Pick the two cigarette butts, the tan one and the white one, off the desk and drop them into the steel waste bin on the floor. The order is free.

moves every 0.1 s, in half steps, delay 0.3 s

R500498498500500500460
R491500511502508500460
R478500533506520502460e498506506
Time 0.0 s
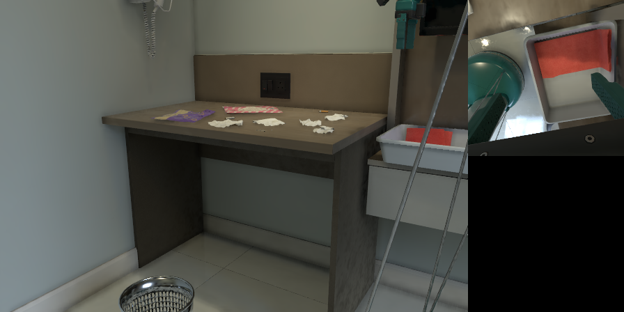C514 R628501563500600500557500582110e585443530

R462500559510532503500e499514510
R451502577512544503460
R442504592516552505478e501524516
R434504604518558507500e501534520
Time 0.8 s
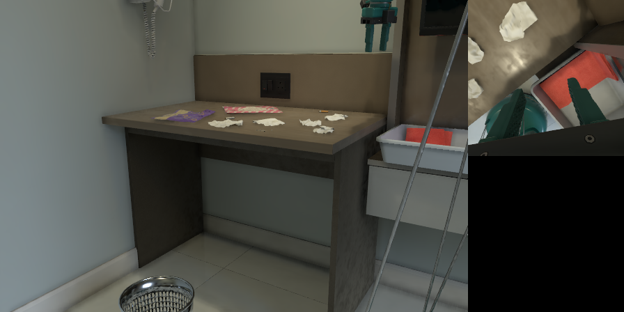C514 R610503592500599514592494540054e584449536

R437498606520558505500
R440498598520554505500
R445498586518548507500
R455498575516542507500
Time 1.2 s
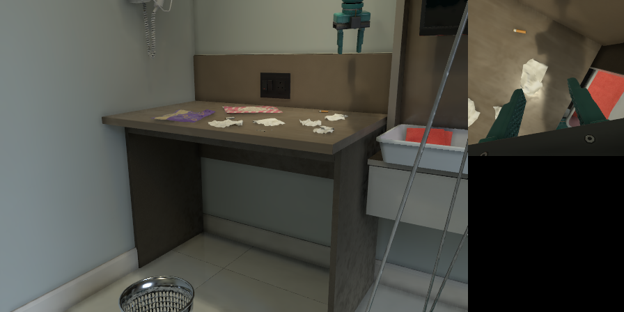C514 R596504616507597524600494496054e587448545

R464496560512530505500
R469496546508514503500
R480496527506506504500
hold
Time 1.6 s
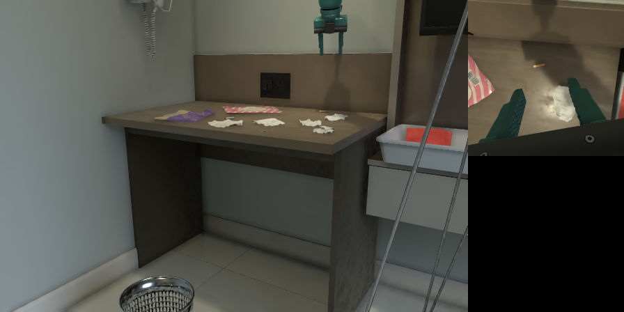C514 R587505632513595530594498465054e590443558

R498494500
hold
hold
hold
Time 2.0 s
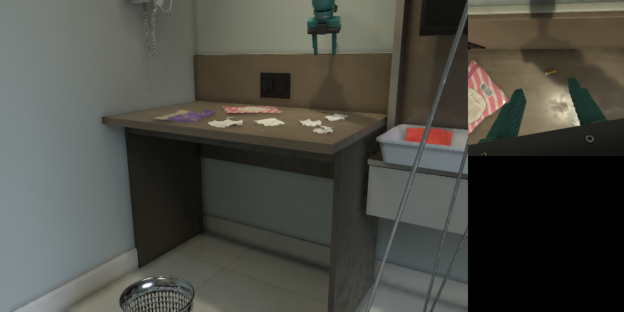C514 R584505636513594532593500463054e590441561

R500496498
R500494496
hold
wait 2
R500498496
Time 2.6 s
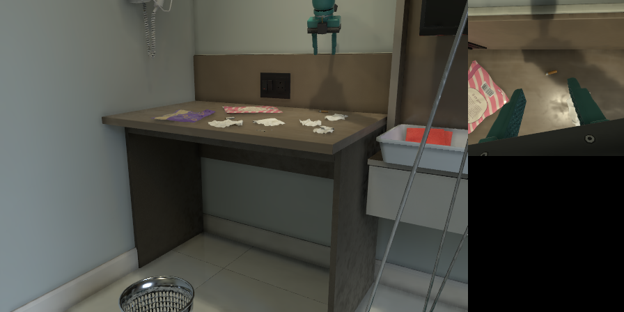C514 R584504636512594532593500463054e590441561

R500506496
R500518496e504512506
R502530496e506524506
R502540498e504536506
R500540498e502538506
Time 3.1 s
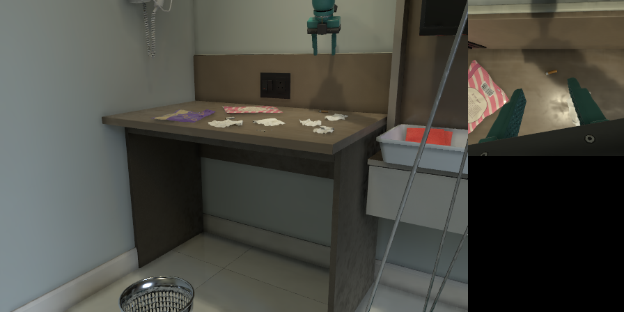C514 R584507636513594532593500463054e590442561

R500536498e502536506
R500530498e504532506
R500532498e502534506
R500530498e502532504
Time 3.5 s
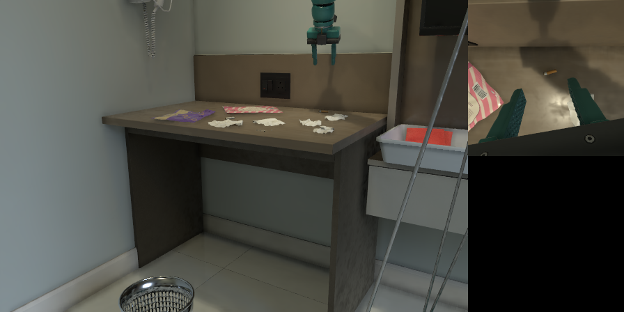C514 R584516636513594532593500463054e590450561

R500528498e502532504
R502532496e504534504
R502536496e504536506
R500536498e502536506
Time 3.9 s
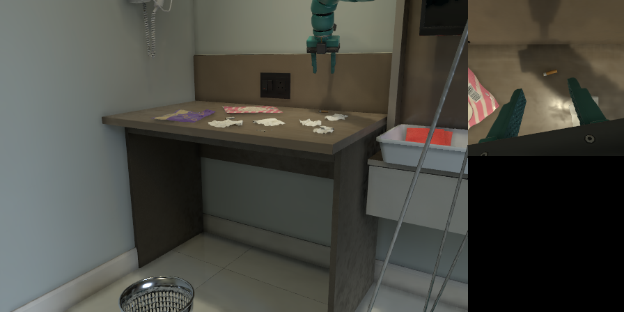C514 R584523636512594532593500463054e590457561

R500534498e502536506
R500536498e502538504
R502538498e502540506
R500536498e502538504
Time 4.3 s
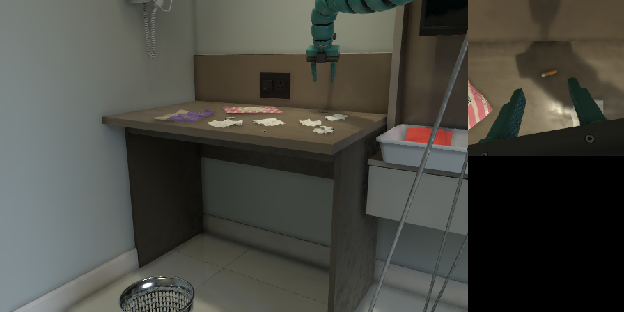C514 R584531636512594532593500463054e591466561

R500536496e502538504
R500534496e502536504
R500524498e502532504
R500512498e502520504
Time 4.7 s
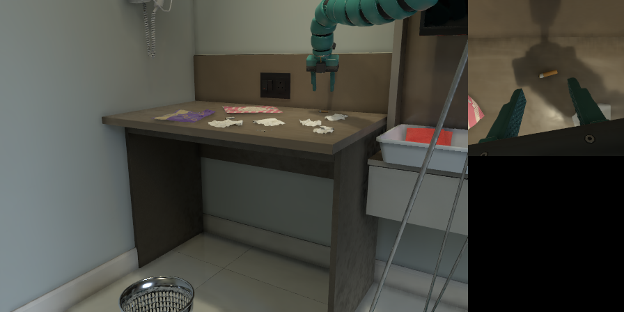C514 R584540636512594532593500463054e591474561

Re502506504
hold
hold
hold
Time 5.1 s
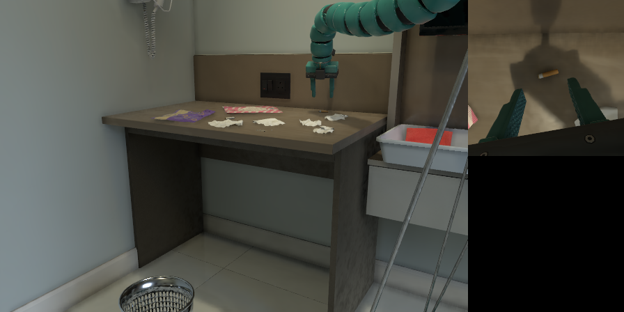C514 R584543636512594532593501463054e590479561

R502500498
R506514504500496500500
R509530509500494500500
R509536513500492500500
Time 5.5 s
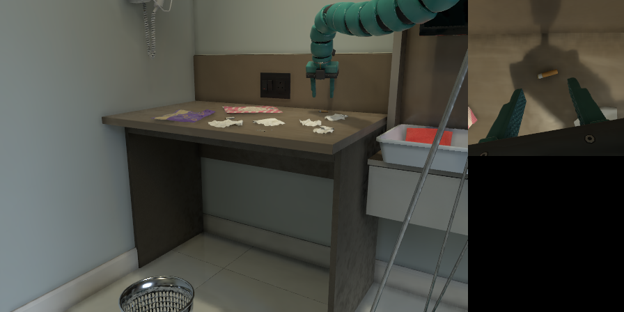C514 R584544636512594532593500463054e591479561

R509536513500492500500
R509530509
R506524506500498500500
R502514506
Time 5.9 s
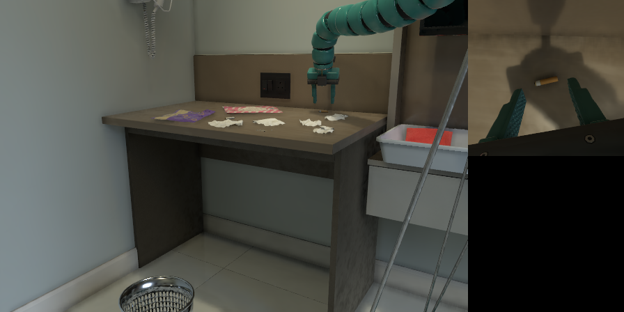C514 R586552639511594532595500468054e594478566

R502512502
R500508498
R502504500
R502504500
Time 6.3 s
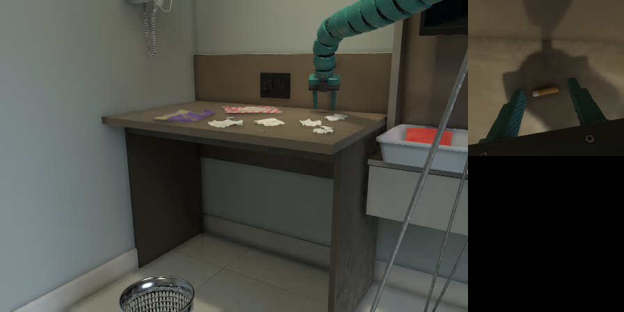C514 R587556641511594532595499469054e594477569

R500504500
R500502498
hold
R502498496
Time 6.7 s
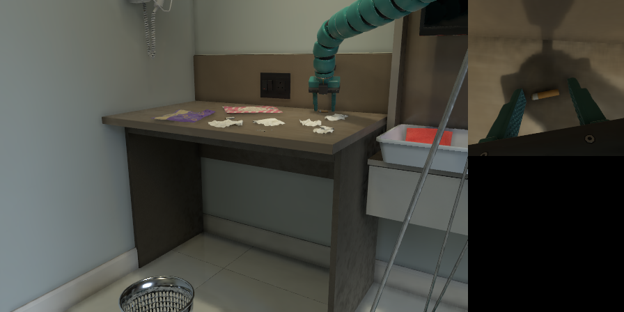C514 R587558641511594532595500469054e594477570

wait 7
R502496496500500500460
R502498496500500500460
R502498496500500500460
hold
R502496496502500500462
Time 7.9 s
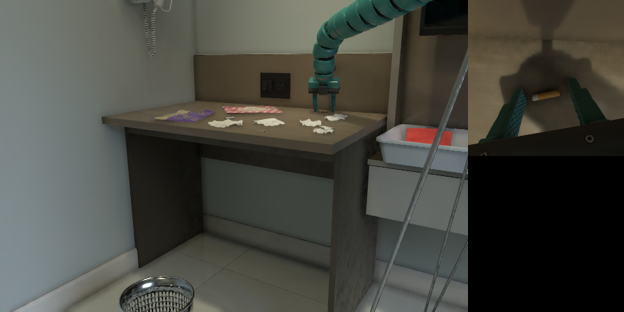C514 R587558641511594532595500469054e594477570

hold
hold
hold
hold
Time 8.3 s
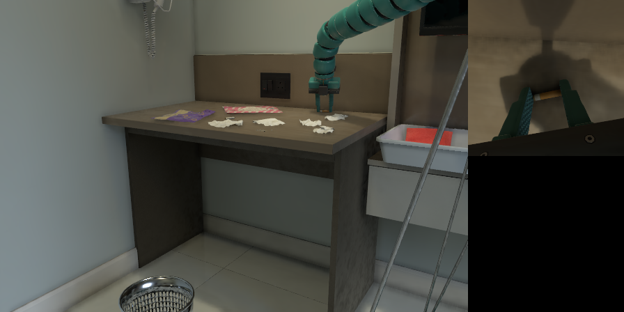C514 R587558641511594533595500469035e594478569

R500496496
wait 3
R497478488
R489458479e507492484
R465454460500498502500
R444462439498498502500
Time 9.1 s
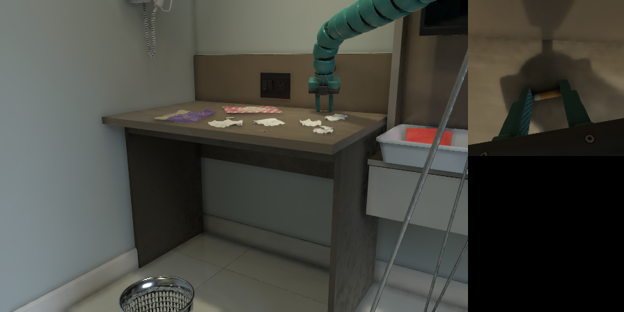C514 R587557641512594532595499468035e595478568

R421474425497498508500
R411490415495498510500e450520433
R417496421497498510500e454514437
R428498430497500508500
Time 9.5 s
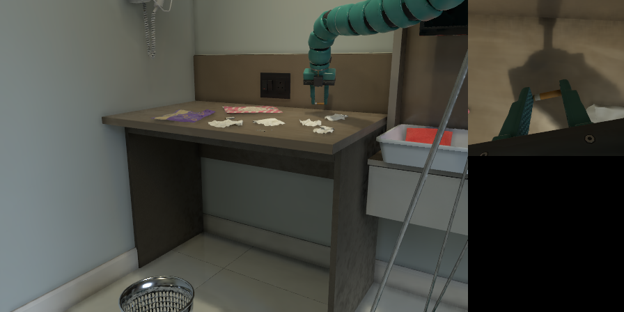C514 R576549630508594532595502470035e590480557

R432496438497500508500e445514451
R426496435497498510500e424524437
R421500425497498510500e413526429
R415500417497498508500e413522423
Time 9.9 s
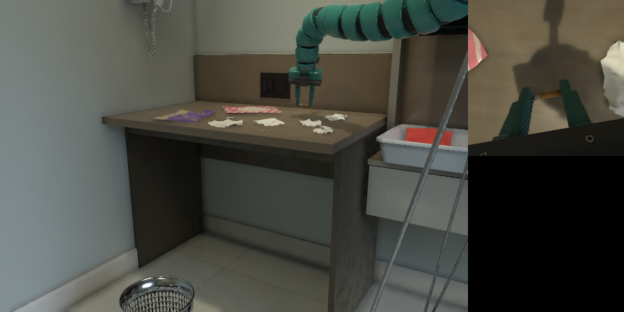C514 R560548615501595530595508470035e578483544

R406498414497498510500e419516425
R404498412497498510500e427512426
R408498414497500510500e439508428
R409500416497500510500
